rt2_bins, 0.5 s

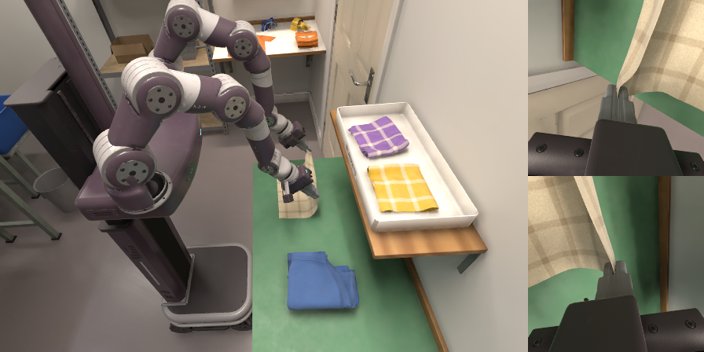R 501 -3 877, 65 0 -76, 76 0 65, 2. L 504 227 876, 65 0 -76, -76 0 -65, 2. Base. Camera 371 -630 1653, -4 68 -73, 100 -2 -7

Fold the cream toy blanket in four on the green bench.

0 132 128 123 128 128 128 251 132 128 124 128 128 128 255 128 128 128
